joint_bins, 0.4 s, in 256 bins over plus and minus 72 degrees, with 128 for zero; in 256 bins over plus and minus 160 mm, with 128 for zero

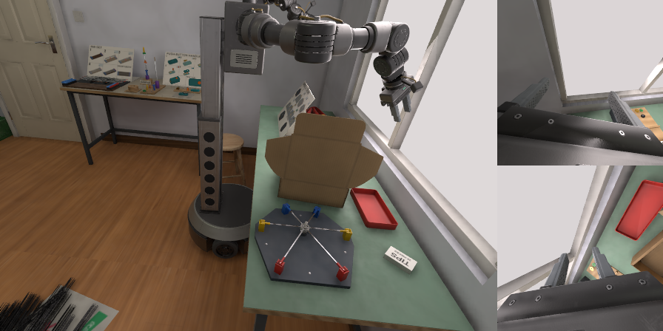R joints 89 68 -83 93 -61 -7 -8, 619 -490 1129, 57 12 -82, -69 -47 -55, 45. L joints -10 113 24 144 -35 -34 -54, 507 349 1338, 93 -17 -34, -25 -95 -21, 110. Torso joints 853. Base. Camera 67 -1347 1395, 3 85 -52, 100 1 7

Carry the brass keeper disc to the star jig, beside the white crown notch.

123 118 117 136 142 128 84 104 128 128 128 128 128 128 128 255 127 128 128 128
